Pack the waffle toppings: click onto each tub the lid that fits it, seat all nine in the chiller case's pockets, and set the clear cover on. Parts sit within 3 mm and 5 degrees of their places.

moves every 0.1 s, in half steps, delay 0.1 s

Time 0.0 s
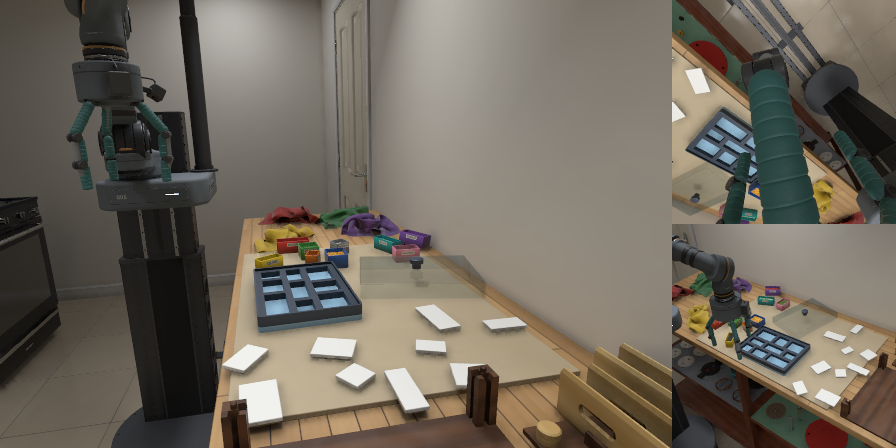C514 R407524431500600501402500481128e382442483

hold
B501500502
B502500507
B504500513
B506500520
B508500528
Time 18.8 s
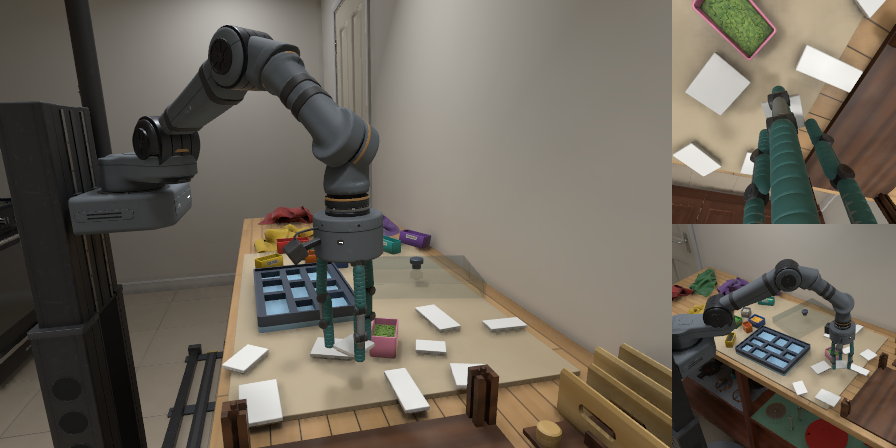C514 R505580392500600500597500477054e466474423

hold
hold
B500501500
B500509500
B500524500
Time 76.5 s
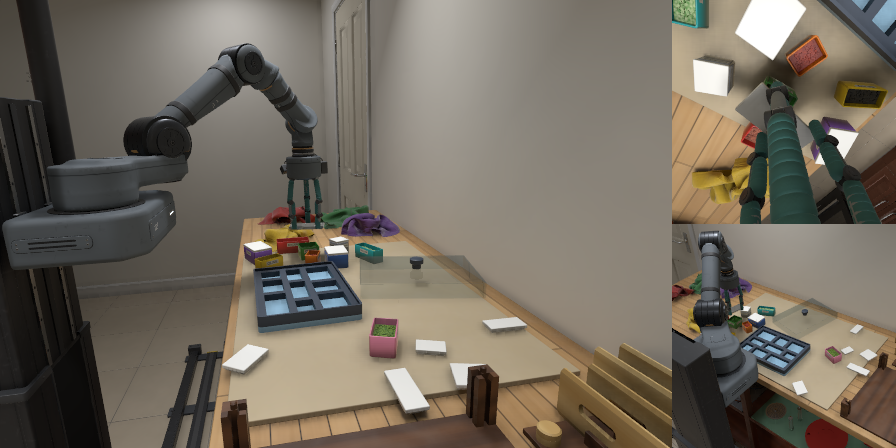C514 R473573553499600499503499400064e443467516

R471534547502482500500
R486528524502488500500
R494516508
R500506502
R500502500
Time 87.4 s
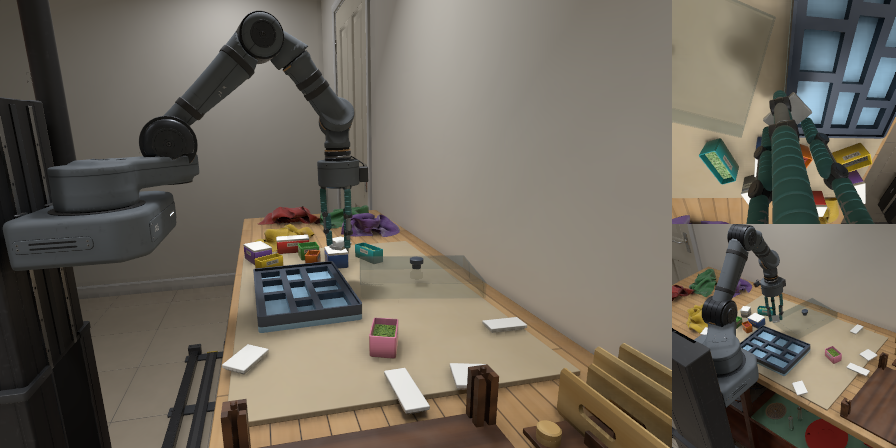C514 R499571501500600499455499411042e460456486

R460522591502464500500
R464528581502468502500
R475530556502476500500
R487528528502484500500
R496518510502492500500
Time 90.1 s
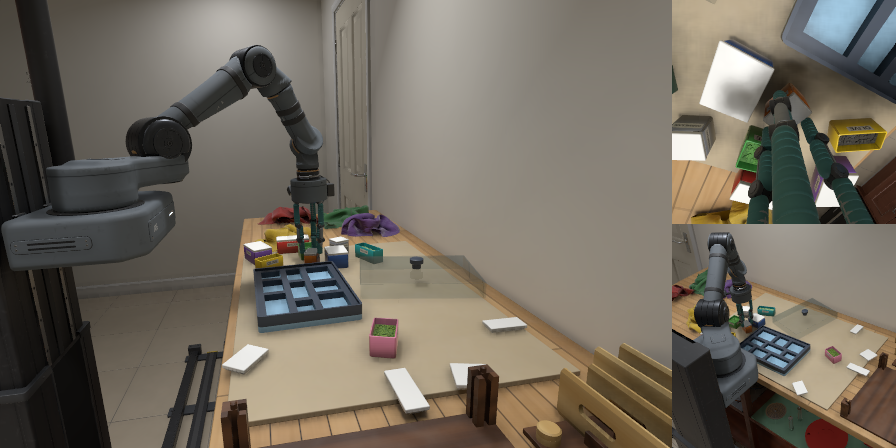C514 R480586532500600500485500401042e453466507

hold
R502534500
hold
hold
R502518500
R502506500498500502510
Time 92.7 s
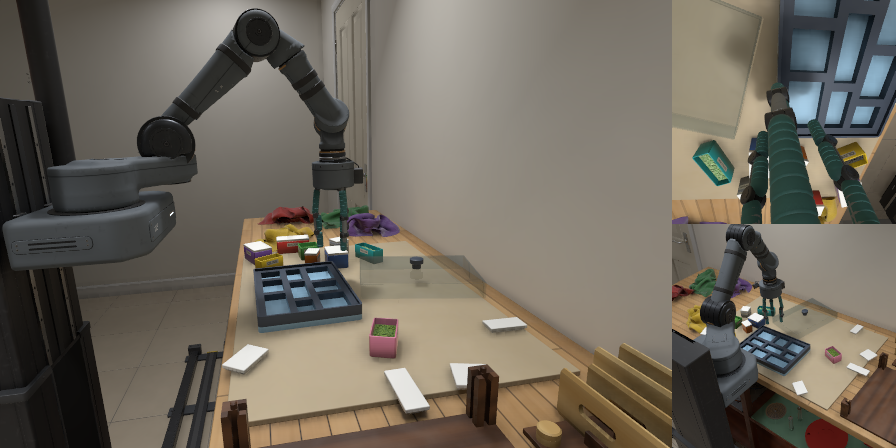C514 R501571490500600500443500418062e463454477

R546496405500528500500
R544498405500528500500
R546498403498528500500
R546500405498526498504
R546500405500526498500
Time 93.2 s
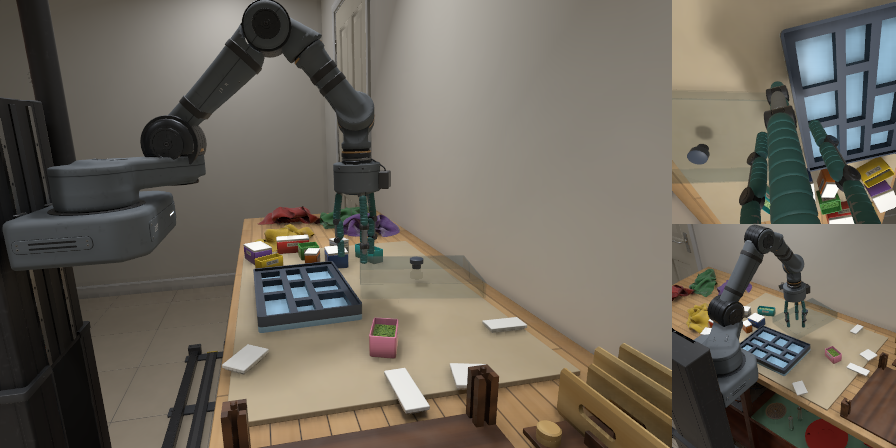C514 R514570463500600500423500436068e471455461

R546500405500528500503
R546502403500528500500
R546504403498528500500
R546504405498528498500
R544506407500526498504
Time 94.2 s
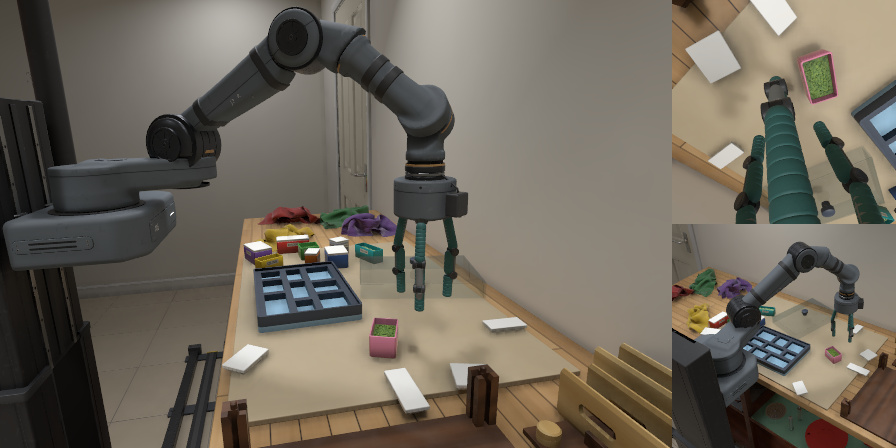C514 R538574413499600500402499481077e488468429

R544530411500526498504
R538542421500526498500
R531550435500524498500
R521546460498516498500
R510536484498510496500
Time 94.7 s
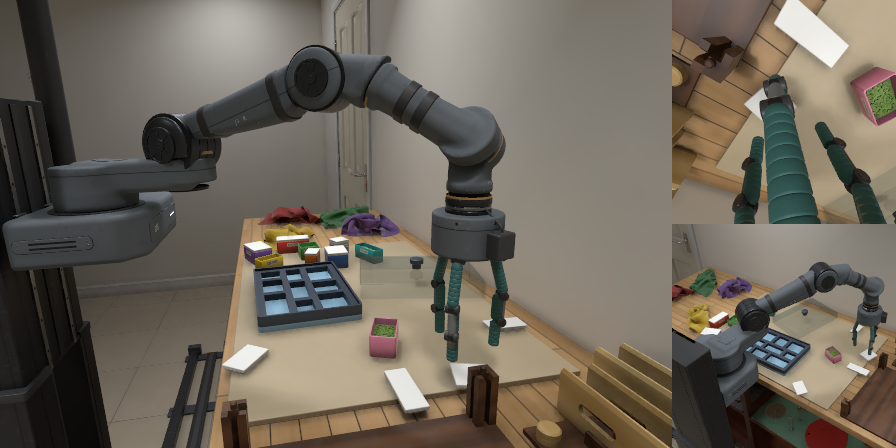C514 R548585392499600500400498506081e498488410

R506520498
R500508500500502498500
hold
hold
hold
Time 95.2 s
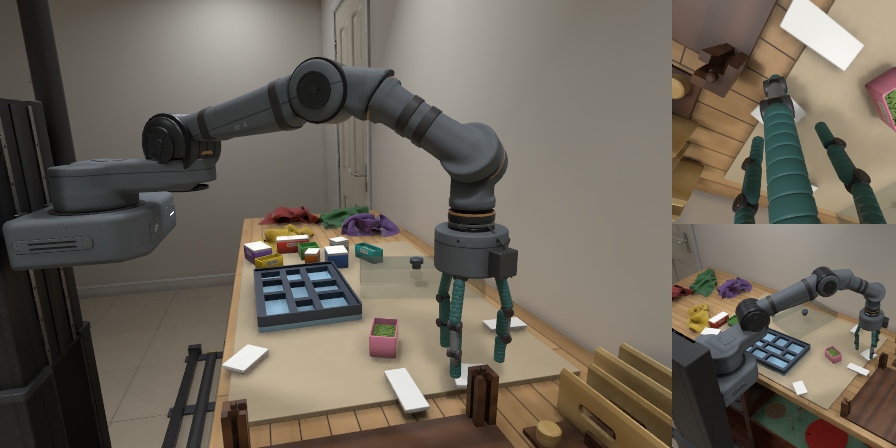C514 R548588391500600500400500509082e498489410

hold
hold
R504512500
R506526502
R504532502
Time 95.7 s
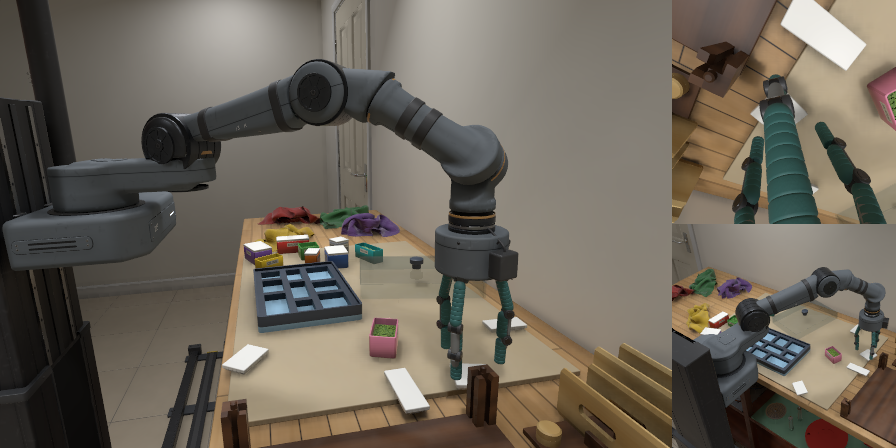C514 R549590391500600500400500508081e498490410

R502528500500500500479
R500518500
R502508500
hold
hold
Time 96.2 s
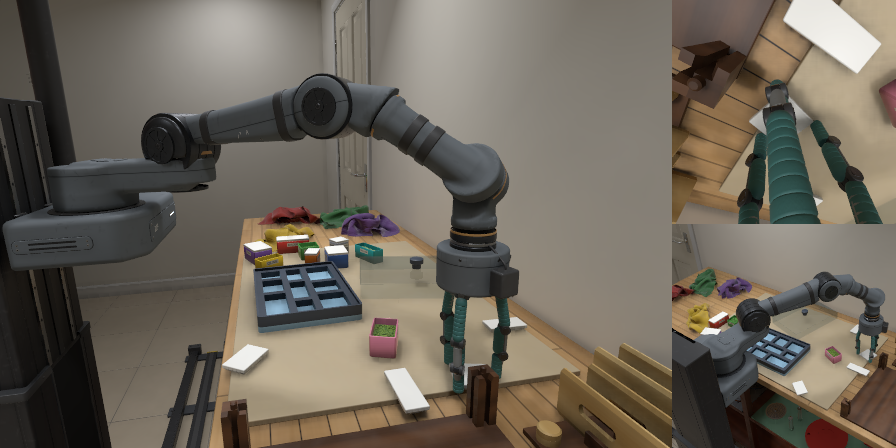C514 R549595391500600500400500508069e500495410

hold
hold
R500500500500500500490
R500500502
hold
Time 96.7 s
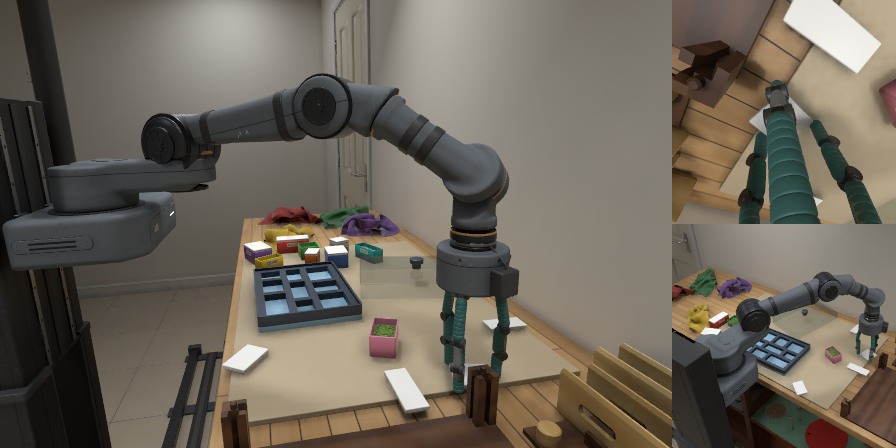C514 R549595392500600500400500508068e500495410

hold
hold
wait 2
R500482500
R498462504
R490438518500498500500
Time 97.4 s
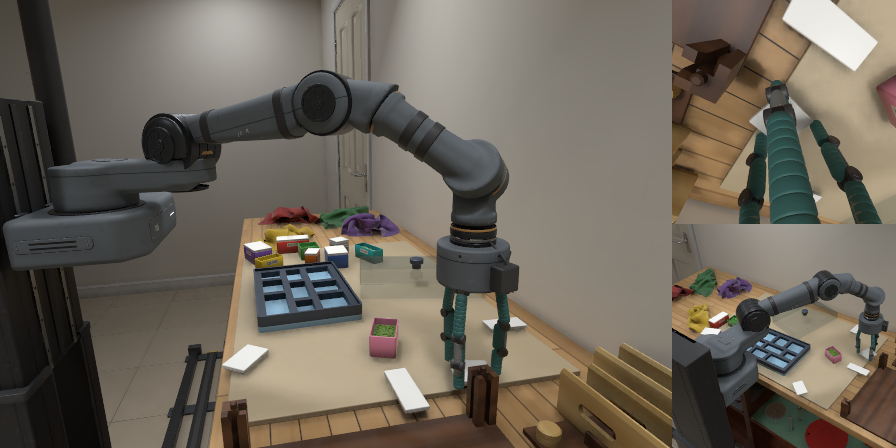C514 R549591392500600500400500508068e499491410

R481424534500494500500
R471426559500494502500
R460436577500494502500
R454450589500494502500
R450462593500494502500e461450575
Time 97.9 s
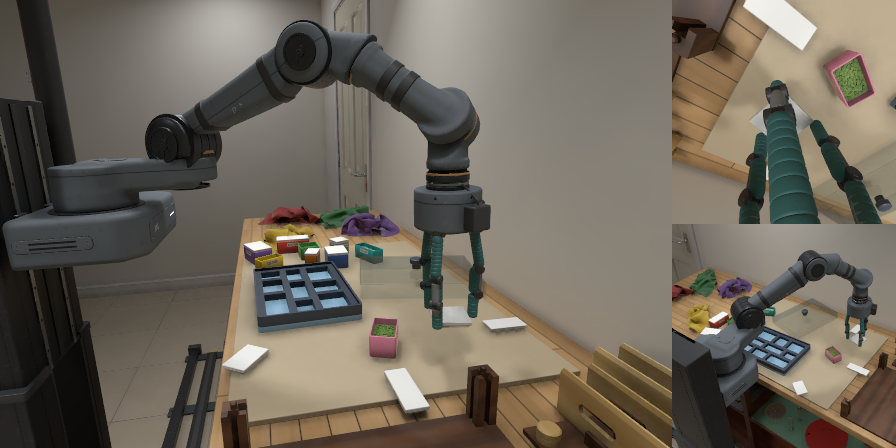C514 R542574406501600500400501504068e493475420

R448472597500494504500e461456575
R448478599500494504500
R450484599500494502500
R450490599500494502500
R450492599500494502500
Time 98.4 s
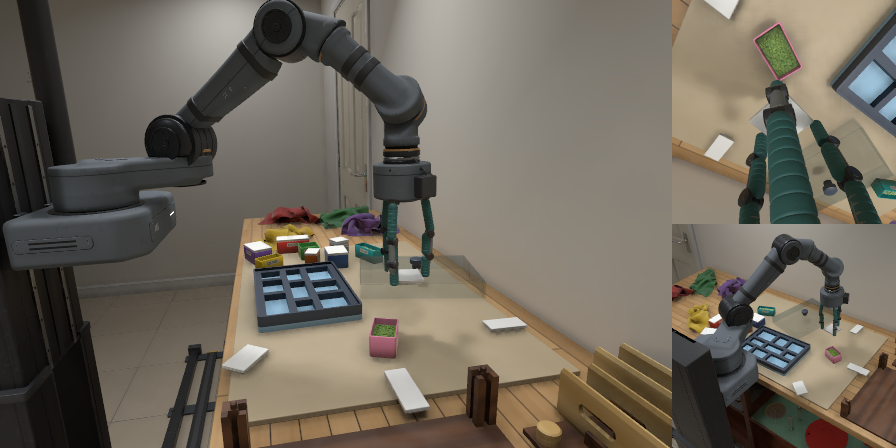C514 R527567435501600500400500498068e479460444

R450494599500494502500
R450496599500494500500
R448498599502494500500
R448498599502494502500
R450500599500494502500
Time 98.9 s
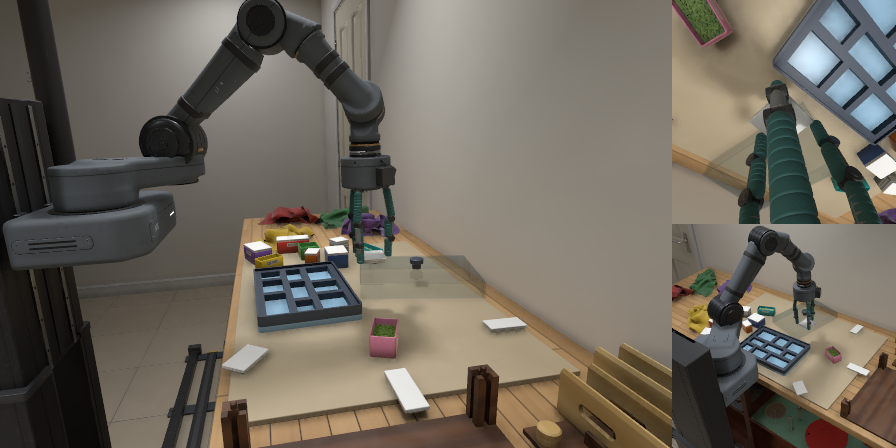C514 R513566462500600500400500492068e468454461

R450500599500494502500
R450500599502494500500
R450500599502494500500
R448502599500492500500
R450504599500492502500
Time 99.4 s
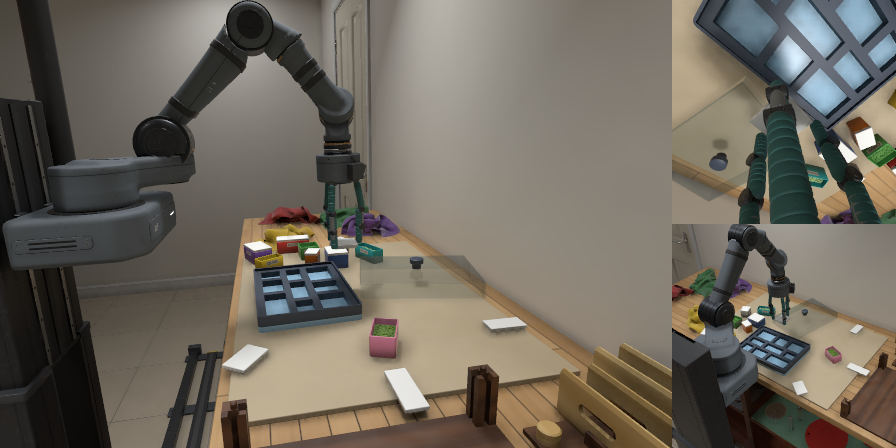C514 R500566486500600500401500487068e459452474

R450504599502494502500
R450504599502494500500
R450506599502494500500
R450510597500494500500
R450512599502494500500
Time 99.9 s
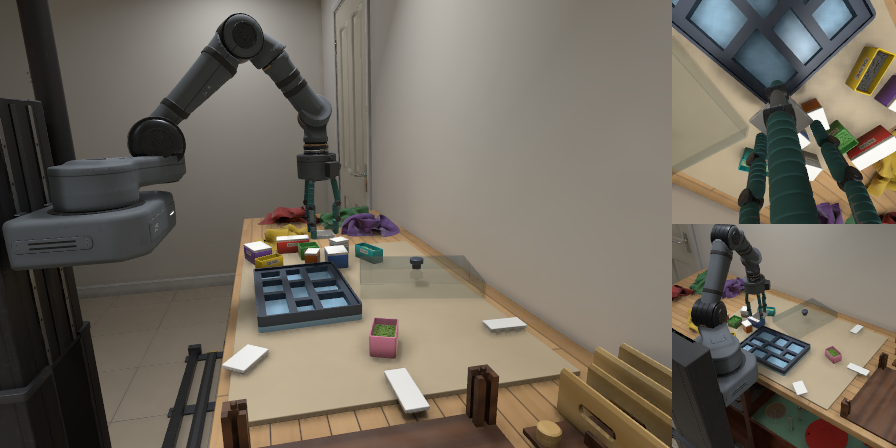C514 R485568516500600499402499480068e448454493

R450516599502494500500
R450522595502494500500
R454530587502494500500
R462538577502494500500
R475538552
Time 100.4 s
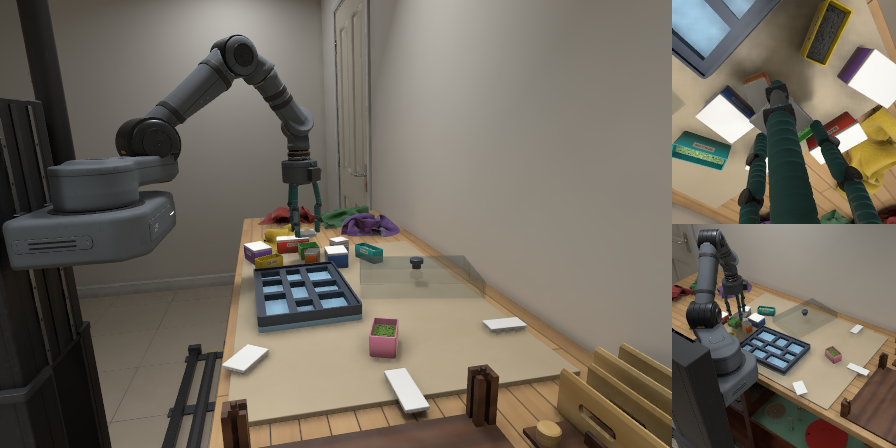C514 R472575541499600499403499475068e442462509

R490532524
R498520508
R500508502502498500500
hold
hold
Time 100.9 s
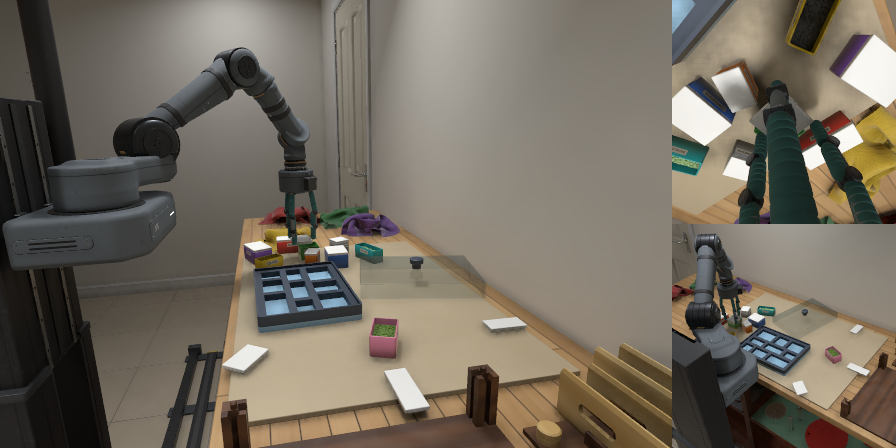C514 R471580544500600500404500474068e442466512

hold
hold
R500500498
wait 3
R506500510
R514500522
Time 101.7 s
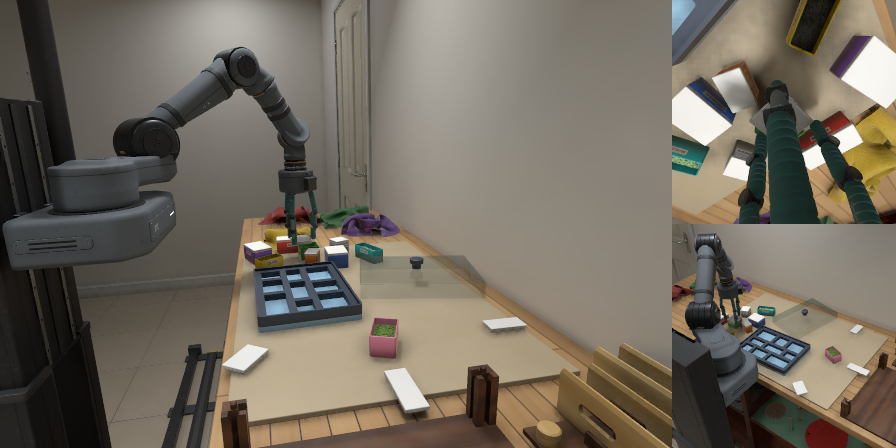C514 R471580544500600500404500474068e442466512

R519502534
R519506538500500498500
R513514526
R508520512
R504518504
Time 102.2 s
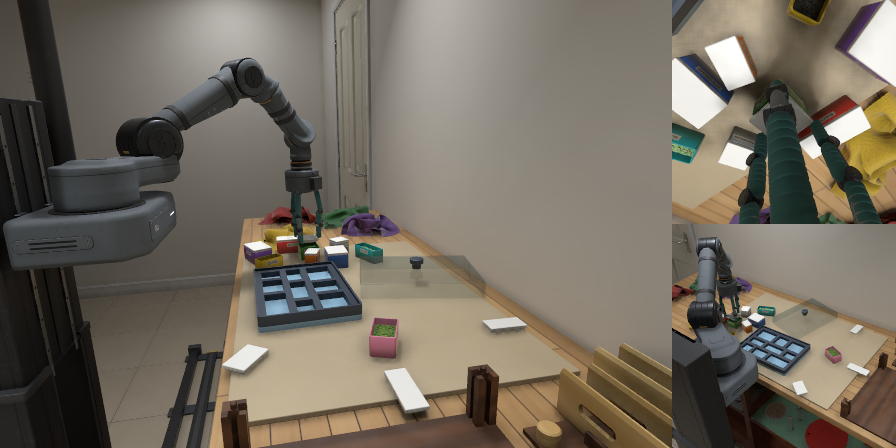C514 R475582551500600499404500474068e445472516

R502512502
R500510500
R500510500
hold
hold
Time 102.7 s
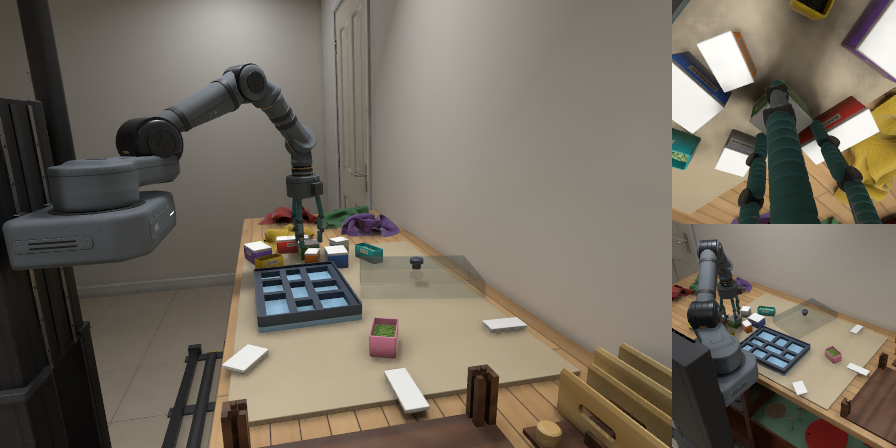C514 R475586552500600500404500474068e445474517

hold
R500508500
R500514500
R500520500
R500526500
R500532500
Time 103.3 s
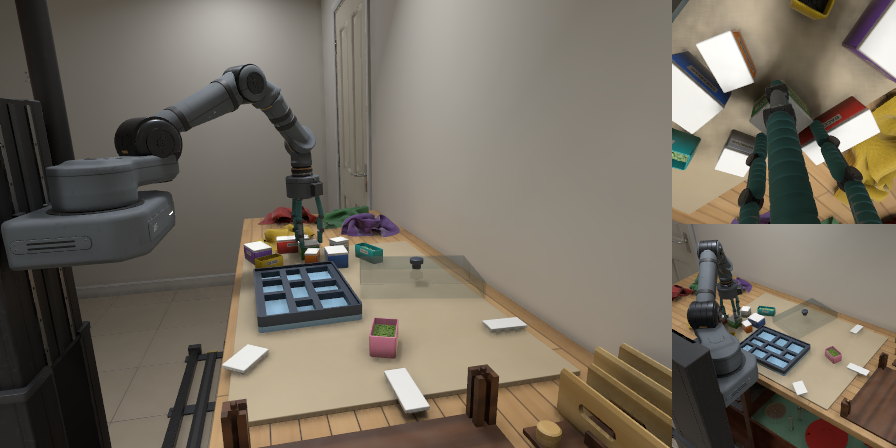C514 R475586552501600501404501474068e445474517

R500536500
hold
hold
R500520500
R498508500498500502510
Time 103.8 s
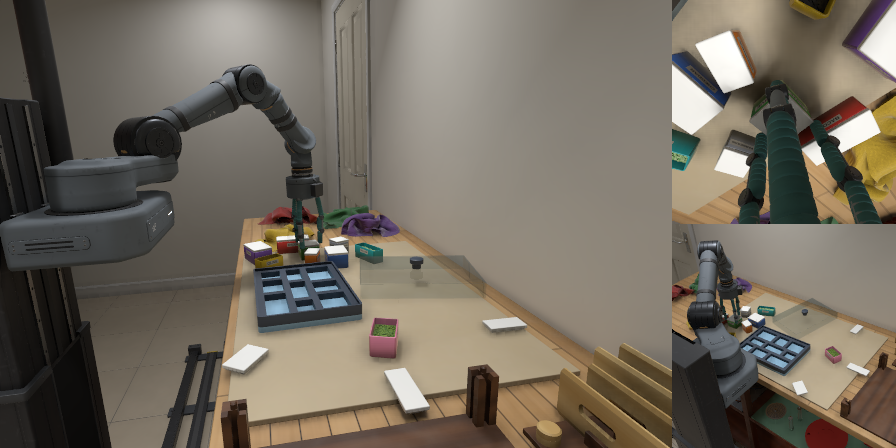C514 R475586552501600501404501474068e446475517

R498502500498500502508
R498498498
hold
hold
hold
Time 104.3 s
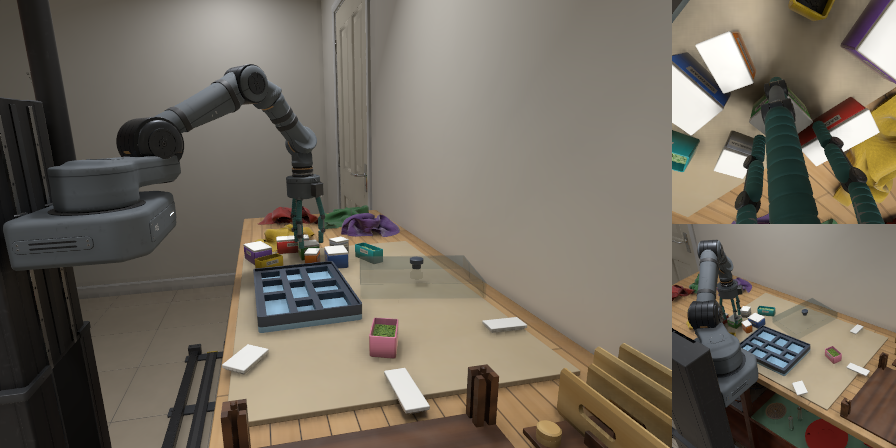C514 R475586552500600500404500474076e446474517

R502500502
hold
R500500500
hold
hold
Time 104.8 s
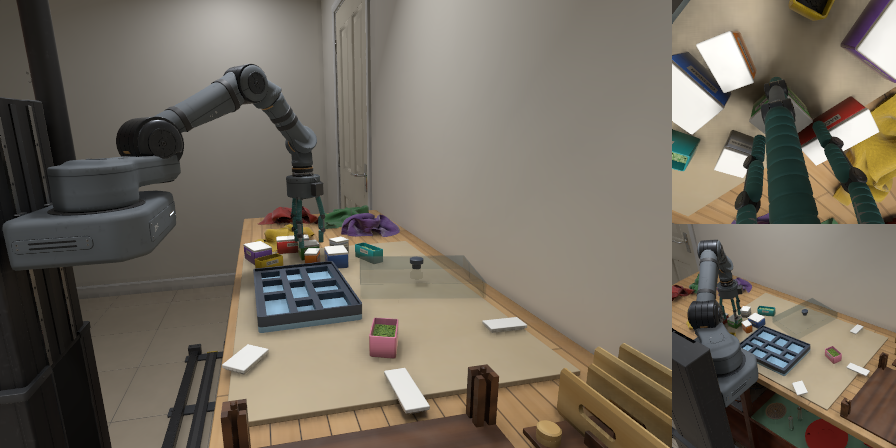C514 R475586552500600500404500474076e446474517

hold
R502484498500500498500
R506466492500500498495
R527454473500502496500
R549452449500502494491e505466462
R565460433500502492500e515468454
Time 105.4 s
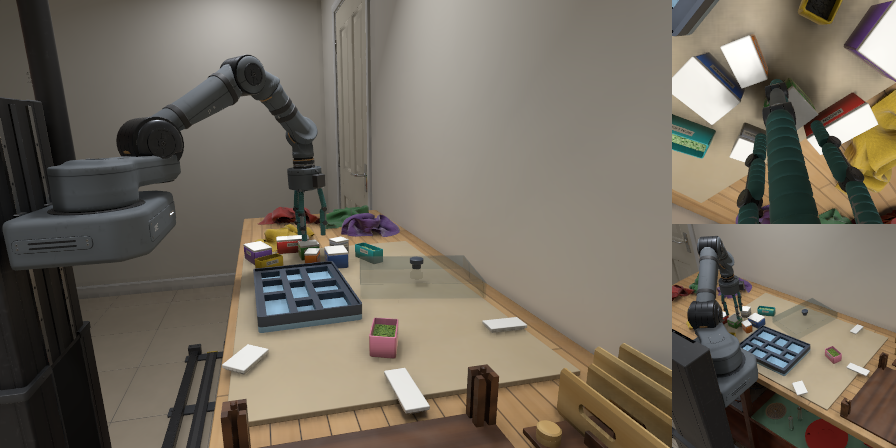C514 R481577546503600500403503474067e445468512

R573472425500502492495e525472450
R578482421500502492500
R580486422500502492495
R578488419500502490500
R578492419502502490495
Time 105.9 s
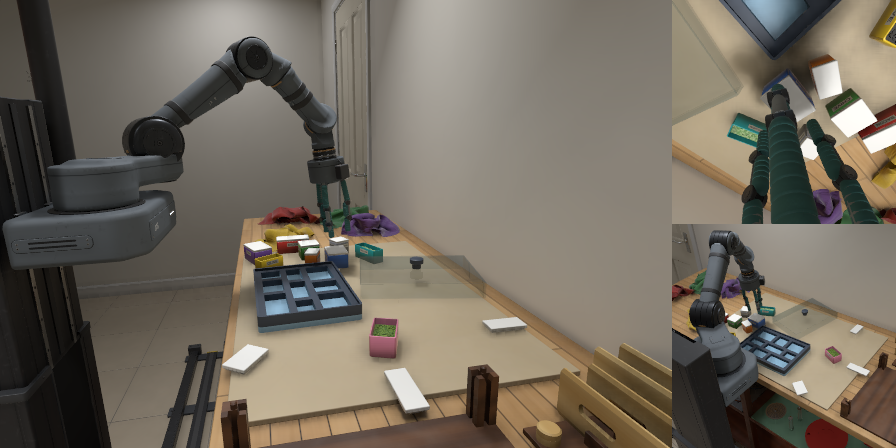C514 R502571525511599502404511476058e454462498

R578494419502502490500
R580494420500502492495
R578496420500502492500
R580498422500502490495
R578498421502504490500
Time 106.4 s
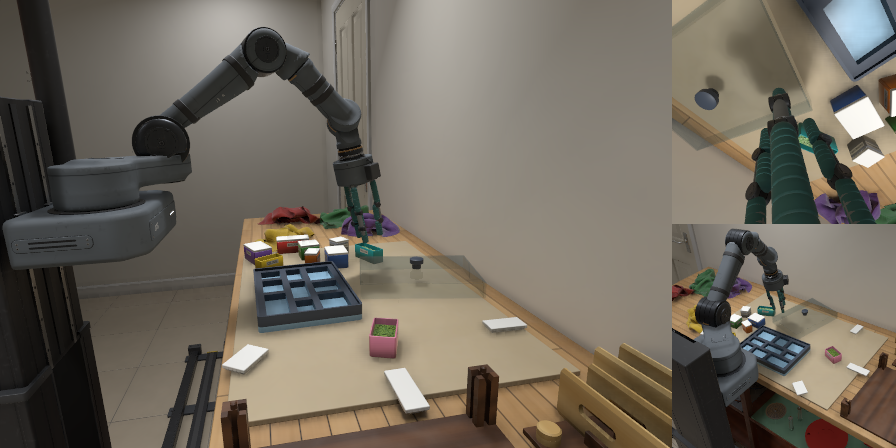C514 R521570505519598503404519478048e463461487

R578498419502504490495
R580500420500502490500
R580500422500502490494
R578500422502502490500
R578500419502502490495
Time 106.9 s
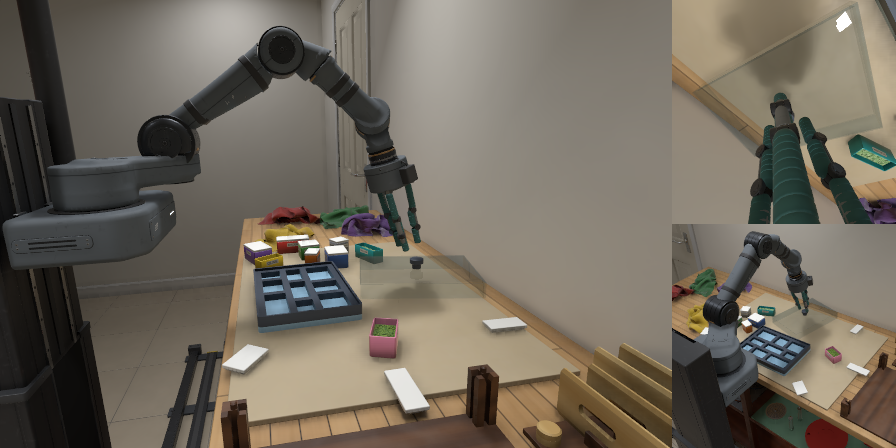C514 R545570481528596504406528481036e476465470

R578502419502502490500
R580504422502502490495
R580506422502502490500
R578508421502502490494
R578512420502502490500
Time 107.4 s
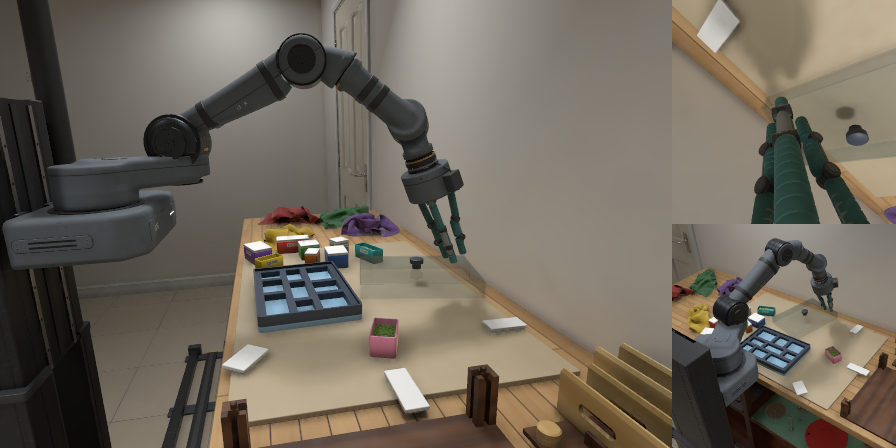C514 R567571459535593505408536483024e489473455

R578516422502502490495
R578522424502502490500
R575530425504502490496
R567542433504502490500
R557550443502502490500
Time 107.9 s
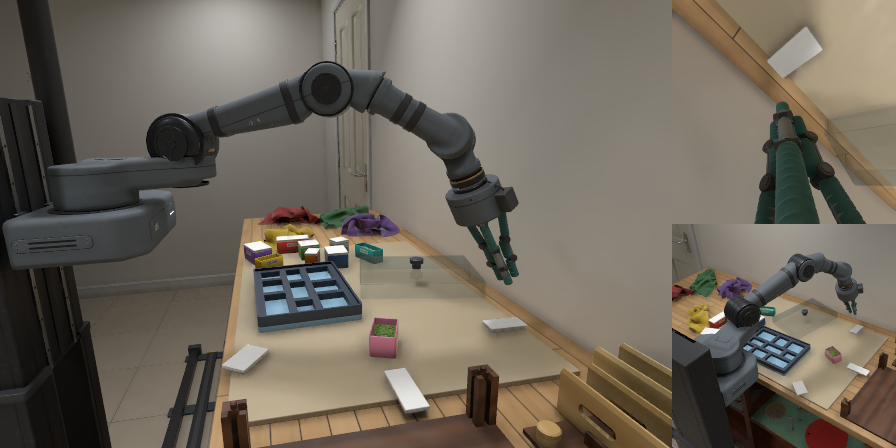C514 R587579439542590506411543486015e501490438

R537548467502500492500
R518538486502500492500
R506520500
R502508502500500498497
R502502500500500500497
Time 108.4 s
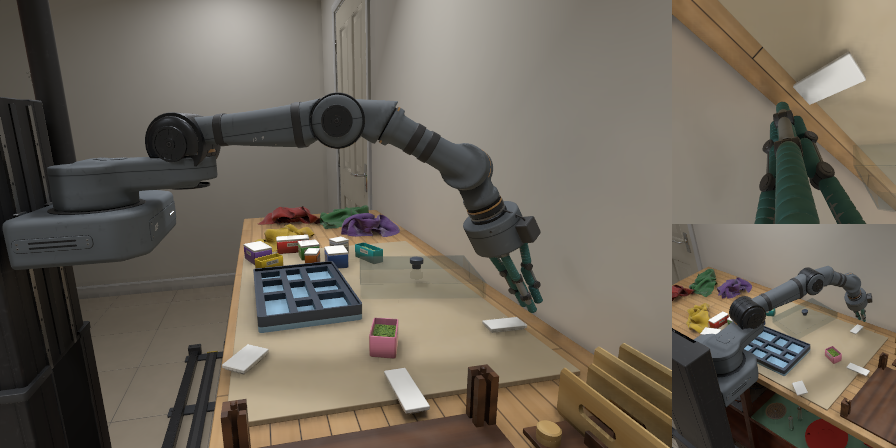C514 R592587434546588507413547486014e503500434

hold
hold
hold
hold
hold
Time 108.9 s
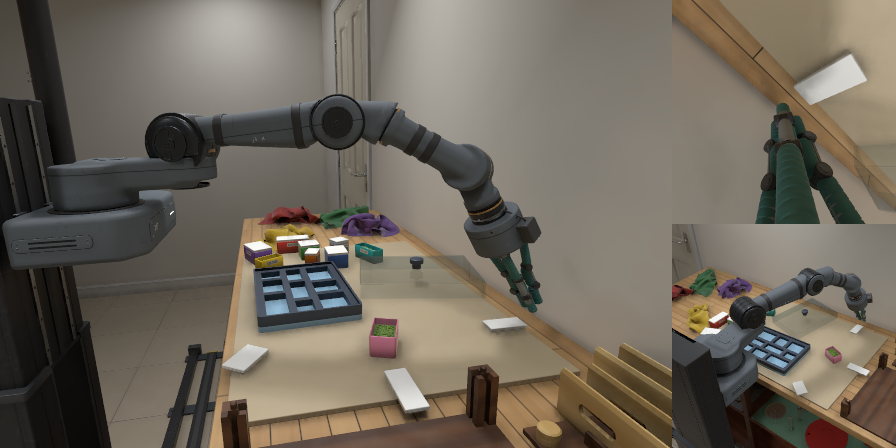C514 R592587434546588507413547487012e503500434

hold
R502514500
R504528502
R504538502
R502534500
R494520498
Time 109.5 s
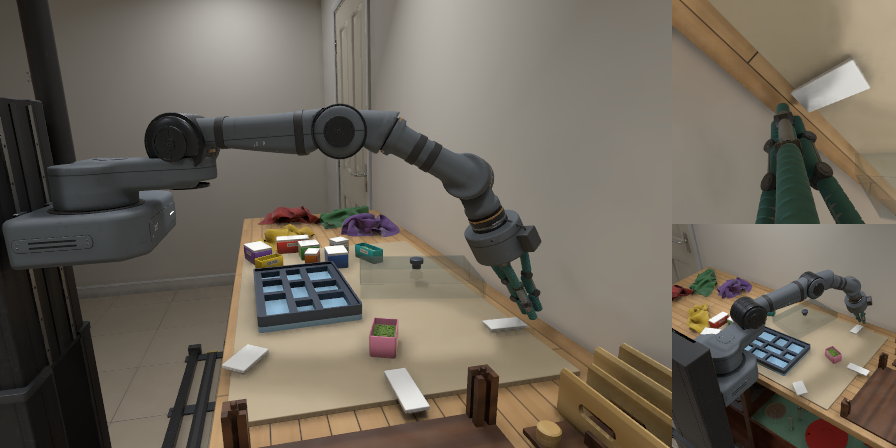C514 R593593434546589507412546487012e504506433

R482504498
R464500495498500502500
R450502493498500506500
R442502493498500510500e482462510
R438504491498500510500
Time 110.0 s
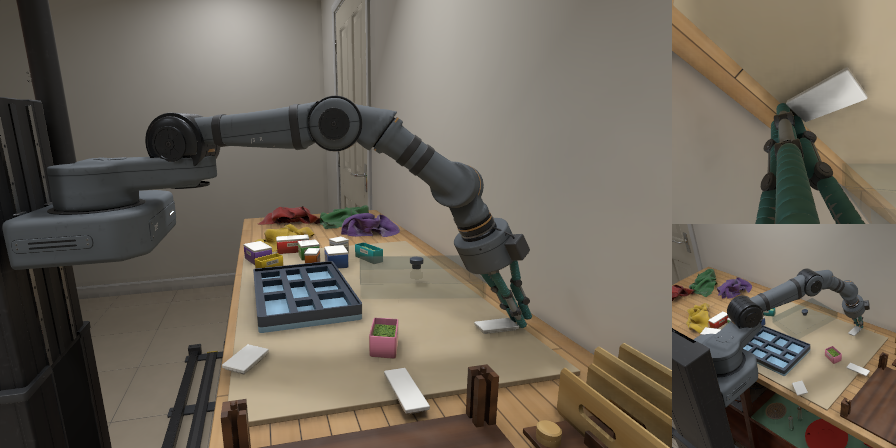C514 R584594433545589507412545486012e501497435

R436504491498500512500
R438506491498500512500
R448504491500500510500
R458504493500500510500
R476504498
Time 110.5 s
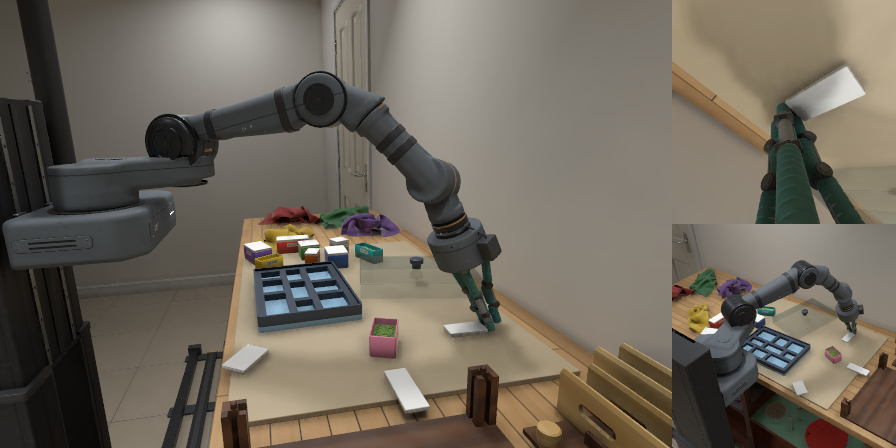C514 R569595430537593506409538486012e496489435

R492502500
hold
hold
R502490500
R506480500500500500507
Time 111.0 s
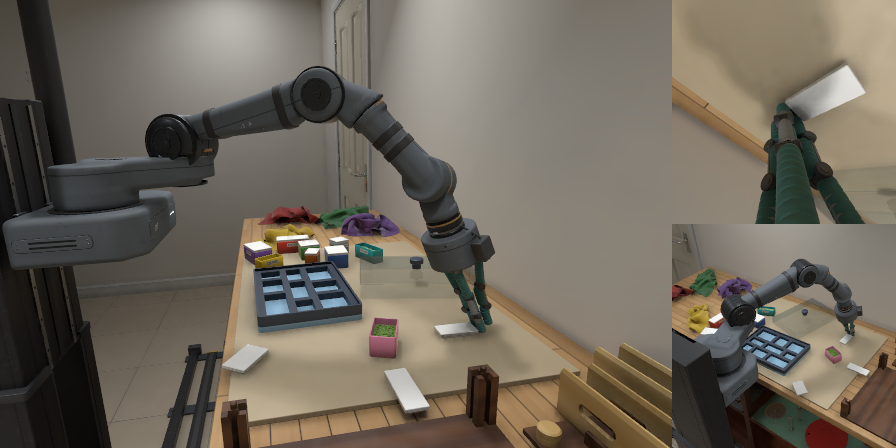C514 R567595430536593505408536486012e496489435

R506476500502506504500
R500480498502512510517
R492480496504518514500
R486480494506524518515
R480484492504526520500
